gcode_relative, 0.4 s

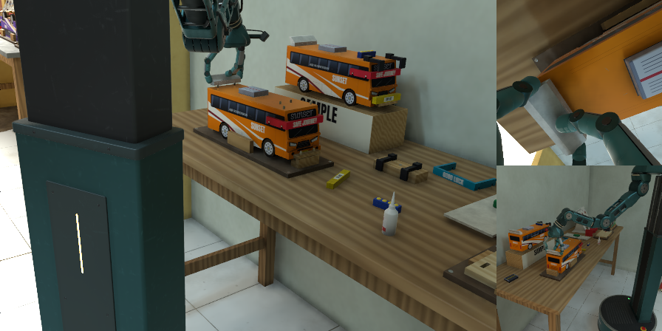R 641 198 173, 2 1 -100, -99 -12 -2, 78, tips 0 -58 153, -17 -10 136, -56 32 152. Base. Camera -679 -536 481, 83 42 -36, 46 -89 3

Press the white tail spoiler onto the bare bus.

G91 G1 X-0.2 Y-0.3 Z-4.5 A0.0 B0.0 C0.0 S63.1
M100 (thumb) 0.0 0.4 -0.9
M100 (index) 0.2 0.1 -1.0
